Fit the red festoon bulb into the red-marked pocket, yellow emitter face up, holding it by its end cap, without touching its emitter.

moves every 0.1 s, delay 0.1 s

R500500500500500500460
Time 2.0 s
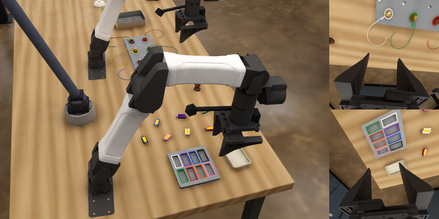C543 R539689417499600501485499599075 L517691563500600499485501599075

R502507506499500499460
R506517516498501499460
R511527531497501496475
R515537548497501494500
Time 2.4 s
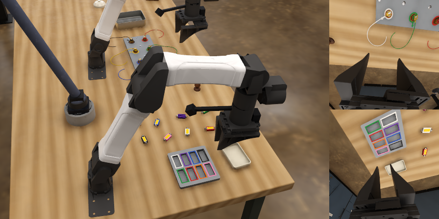C543 R539690419500600501485499599024 L517691563500600499485501599075

R517544562498502492500
R518547571499503490500
R517548574500504489500
R516547574501505488500
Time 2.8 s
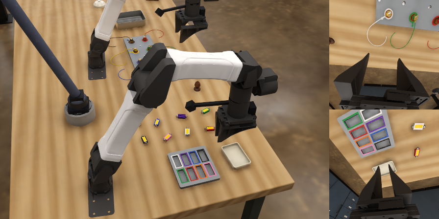C543 R542698434505600500483501599023 L517691563500600499485501599075

R513545568502505488500
R509542559502505490500
R505537546502505492500
R504531533501505494500
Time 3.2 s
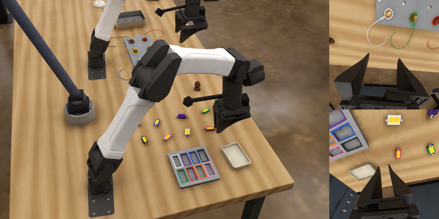C543 R544707452514599502484500599023 L517691563500600499485501599075

R504524522
R503518512500504497500
R503512506
R502507502500502499500
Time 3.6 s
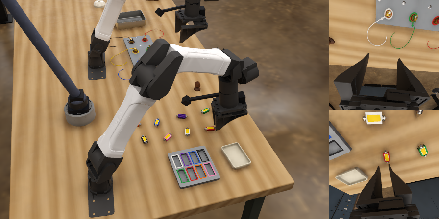C543 R545711459519598504486498599023 L517691563500600499485501599075

R501504501500501499500
R501504500
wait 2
R499505500
R498508504501501502500
R497511507503501503500
R496511509504501504500
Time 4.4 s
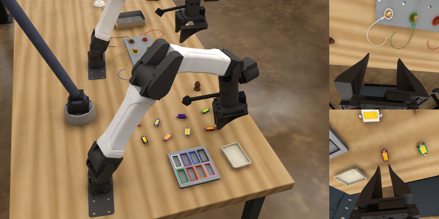C543 R546711460520598505487498599023 L517691563500600499485501599075

R496512510505501504500
R496513509
R496514508
hold
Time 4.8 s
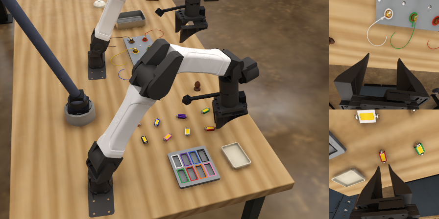C543 R546711461519598508488494599023 L517691563500600499485501599075

R496513504
R496510502500500503500
R496507501
R496507501499499502500
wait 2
R497512498498501503500
R497516496496503503500
R497519496
R497520496495503504500
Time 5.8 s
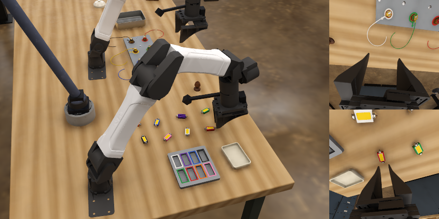C543 R546712462519598509488494599023 L517691563500600499485501599075

R497519496
R497517496496503503500
R497514497
R498511497497502502500
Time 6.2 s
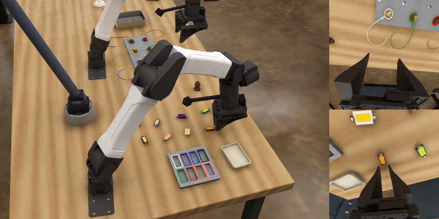C543 R545715461517598506490495599023 L517691563500600499485501599075

R498507499498501501500
R499504500499500501500
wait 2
R499504500499500501496
hold
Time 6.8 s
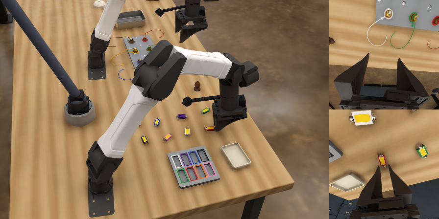C543 R545715461517598506491495599023 L517691563500600499485501599075

R499504500499500501496
hold
R499504500499500501496
hold
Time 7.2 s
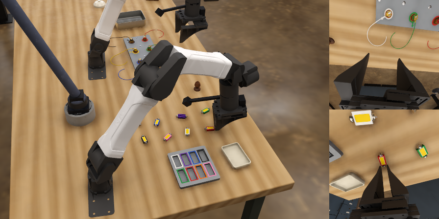C543 R545715461517598506491495599015 L517691563500600499485501599075

R499504500499500501497
hold
R499504500499500501497
hold
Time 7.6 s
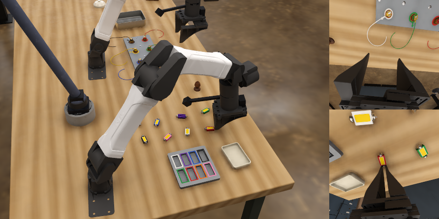C543 R545715461517598506491495599008 L517691563500600499485501599075

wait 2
R499490490499505500500
R499477479499510499500
R497469468499517498500
R494464458500523498500
R493462449500528498500
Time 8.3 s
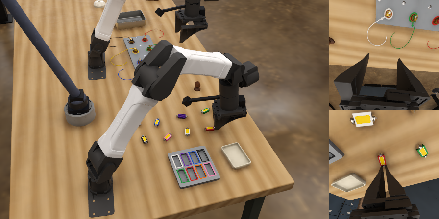C543 R545714460517598505494496600008 L517691563500600499485501599075

R492467447500531498500
R489476449499532499500
R486485451499533500500
R486489454499533500500
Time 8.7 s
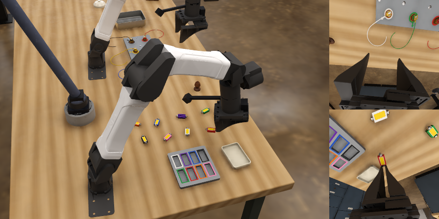C543 R545705447520598503517494598008 L517691563500600499485501599075

R489491456500533498500
R490491456501533497500
R489492457501533496500
R488494458500533496500
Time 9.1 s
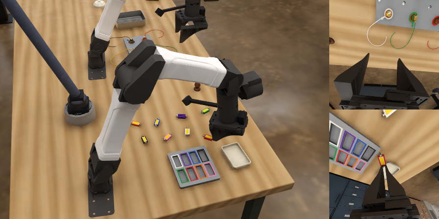C543 R541703435519598497542495591008 L517691563500600499485501599075

R487496459500533496500
R485499460500533496500
R484502461500533496500
R483504461500533496500
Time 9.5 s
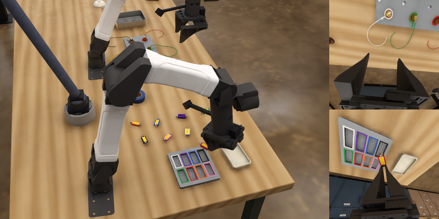C543 R536703425518598492564494576008 L517691563500600499485501599075

R482505462499533496500
R482506463499533496500
R482508465499533495500
R483509468499530496500
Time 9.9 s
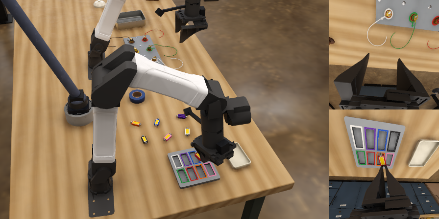C543 R530704415515598488582495556008 L517691563500600499485501599075

R485510473499526496500
R489509480498521496500
R494508486498515496500
R498505491
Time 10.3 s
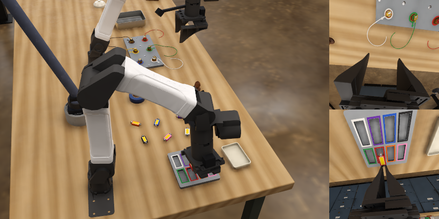C543 R524707407512598484593495536008 L517691563500600499485501599075

R501503493499507496500
R502501496499504497500
R502500498500502498500
hold
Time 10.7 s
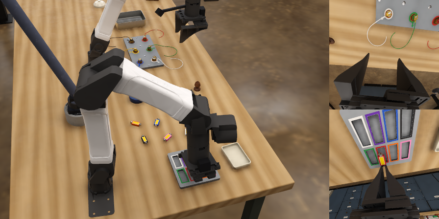C543 R523709406512598483595494530008 L517691563500600499485501599075

hold
R503505500498501500500
R503510502497500501500
R503513502496500502500
R503515501496500503500
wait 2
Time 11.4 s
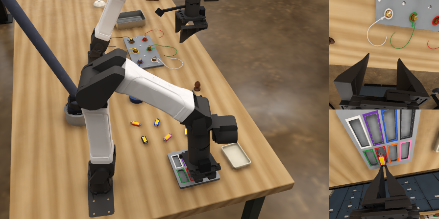C543 R523711407510598482595495530008 L517691563500600499485501599075

R502504499
R501502499499500500500
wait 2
R502505500500501500500
R503507500500502501500
R503509500
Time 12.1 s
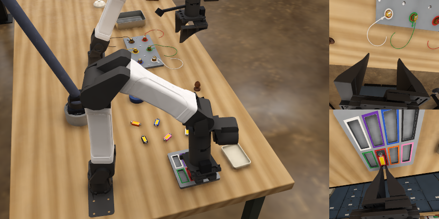C543 R523712407509598481595497530008 L517691563500600499485501599075

R503510500500502502500
R503510500
R503508500
hold
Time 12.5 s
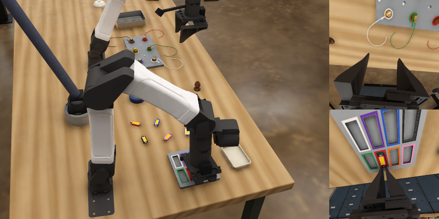C543 R523714407507598481596499529008 L517691563500600499485501599075

hold
R502505500
R502503500
R501503500499500500500
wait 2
R501503500500500500503
hold
R501501500
R502490500500499499500
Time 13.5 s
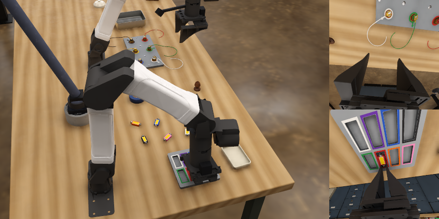C543 R523714407507598481596499529011 L517691563500600499485501599075

R502477500500498497500
R501462500501498496500
R500448500502499495500
R500441500503499494500
R496443500503499495535
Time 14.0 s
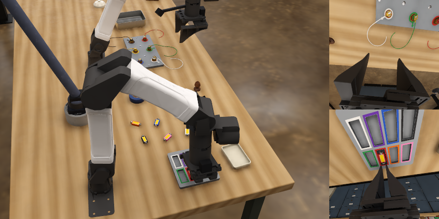C543 R523710407509598481595497530011 L517691563500600499485501599075

R492453500503499497500
R488464500
R488474501
hold
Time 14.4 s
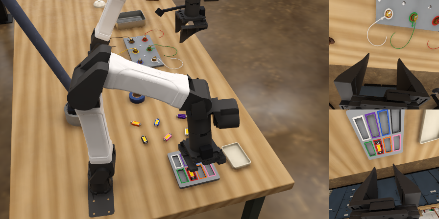C543 R524696407515597482595491530046 L517691563500600499485501599075

hold
hold
hold
R501491500
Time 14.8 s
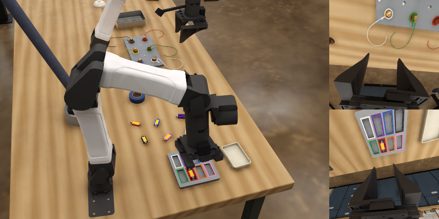C543 R522694407512598483595493530046 L517691563500600499485501599075

hold
hold
hold
hold
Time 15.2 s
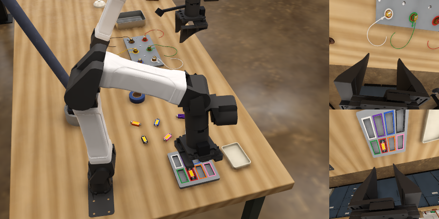C543 R521694407512598483595494530046 L517691563500600499485501599075

hold
hold
hold
hold
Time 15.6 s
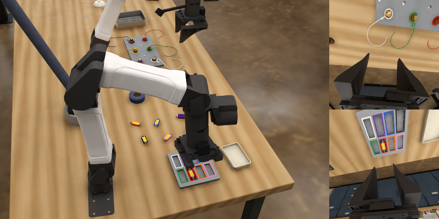C543 R521694407512598483595494530046 L517691563500600499485501599075

hold
hold
hold
hold
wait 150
done
